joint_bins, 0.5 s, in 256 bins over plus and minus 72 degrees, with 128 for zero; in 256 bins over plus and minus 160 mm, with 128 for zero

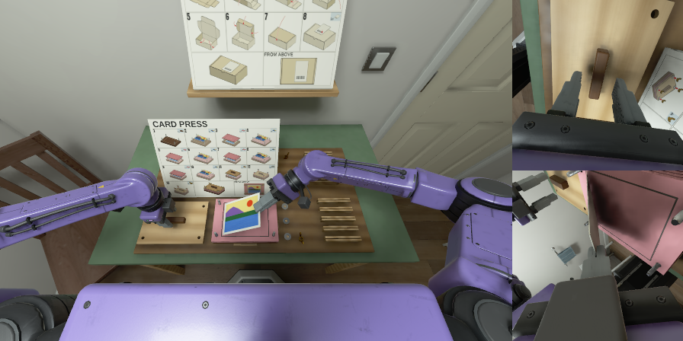R joints 71 49 83 111 -34 -58 37, 349 -8 134, -38 76 -53, 0 -57 -82, 0. L joints 91 82 64 135 -84 -86 -10, 337 287 82, 0 0 -100, 100 1 0, 44. Torso joints 821. Base. Head 0 57. Camera 120 0 703, 54 0 -84, 0 -100 0

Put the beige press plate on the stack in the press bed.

127 129 128 128 128 128 127 38 128 128 128 128 128 128 128 121 128 128 128 128 128 128
